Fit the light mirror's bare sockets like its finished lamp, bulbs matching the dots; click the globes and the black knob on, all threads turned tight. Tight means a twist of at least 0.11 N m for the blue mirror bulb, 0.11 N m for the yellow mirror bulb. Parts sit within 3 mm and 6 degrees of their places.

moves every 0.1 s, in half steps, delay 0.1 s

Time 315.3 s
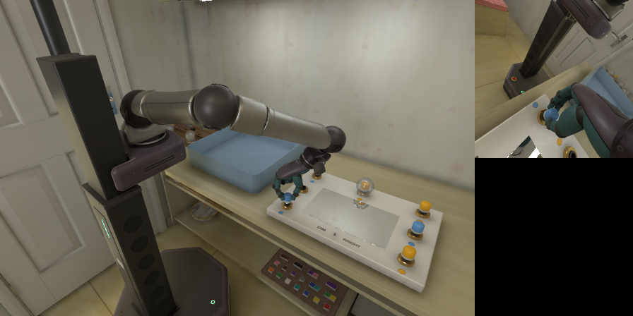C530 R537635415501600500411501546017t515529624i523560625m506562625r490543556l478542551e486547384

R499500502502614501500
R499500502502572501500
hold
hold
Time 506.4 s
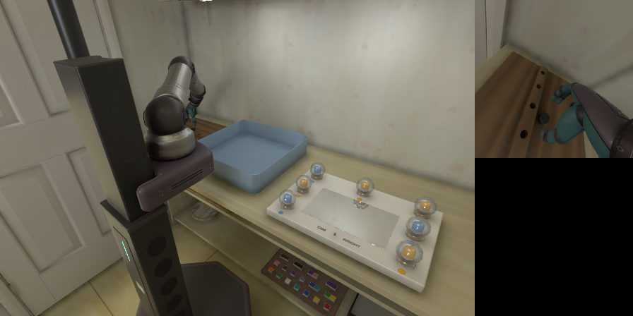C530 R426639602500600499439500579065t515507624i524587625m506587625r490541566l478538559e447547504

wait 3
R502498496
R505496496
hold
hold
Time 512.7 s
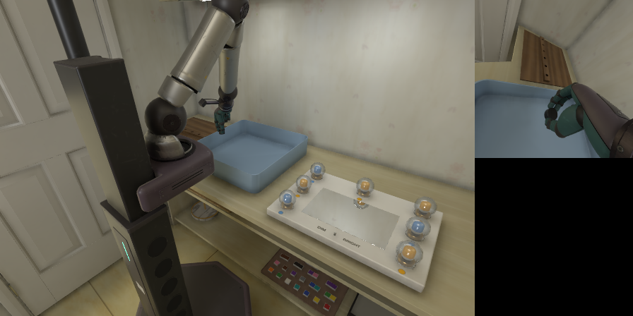C530 R479619520500600501468500595019t515529624i524563625m506565625r490543556l478542551e499496444

R581500369500514500500t502522493m500488495e516490381
R580500371500514500500e500486388
R579500370498514499500t502523492i498489496m500487495e487482399
R579500370498514499500t502525491i498488496m499486494e476480411
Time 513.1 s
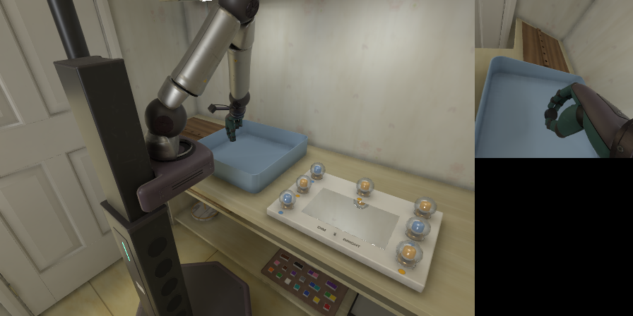C530 R492619500500600501475499597019t515529624i524563625m506565625r490543556l478542551e504495424

R580500371498514499500t502521493i498490497m499488495e467480423
R580500371499512502500t502519494i499491498m500489496e464482432
R580500371499512502500i499491497e466484442
R579500370500514500500e469486449
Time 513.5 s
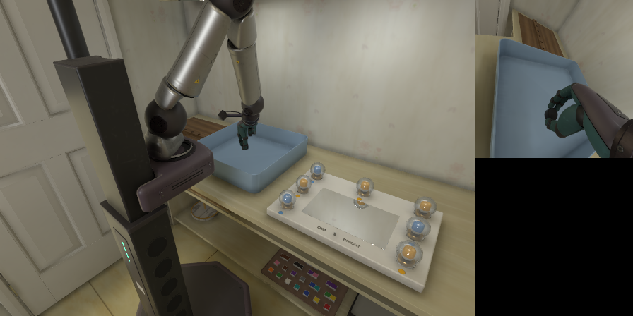C530 R507619477500600501484500599019t515529624i524562625m506565625r490543556l478542551e498492407

R579500370500514500500t502521493m500488495e475490454
R579500370498514499500t502522493i498490497e480496457
R580500371498514499500e486500460
R580500371498514499500t502523492m499487495
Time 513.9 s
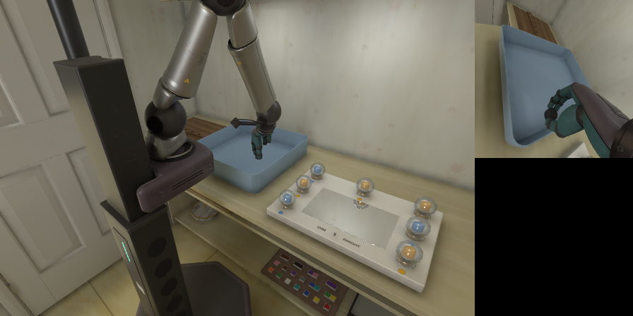C530 R518620459500600501490499600019t515529624i524562625m507565625r490543556l478542551e495491402

R580500371499514502500
R579498370499514502500t503523492
R579500370500514500500
R578500372498514499500
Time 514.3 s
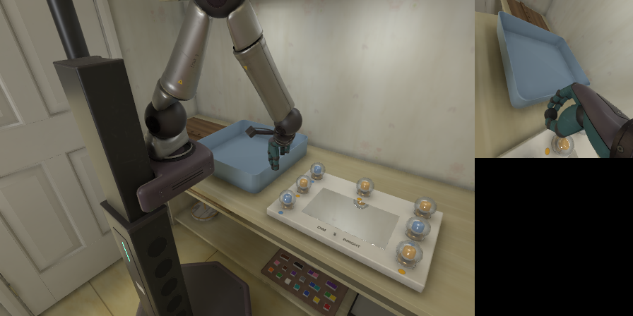C530 R531619439500600501498499600019t515529624i524562625m506565625r490543556l478542551e495492395

R580500373498512499500
R580500373498512499500
R580500371500514500500
R578504372500514500500
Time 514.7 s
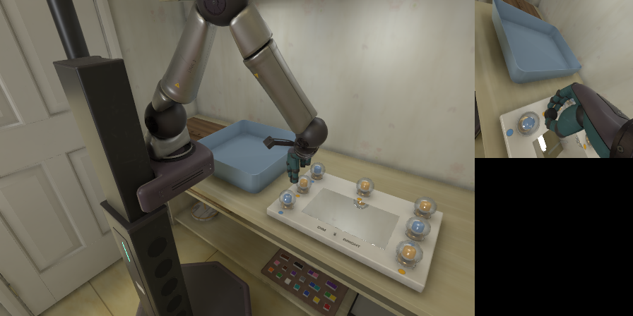C530 R544620418500600500505500600019t515529624i524562625m506565625r490543556l478542551e497496389

R578512372500514500500
R579522374498514499500
R574540383498514499500
R564564396498514499500
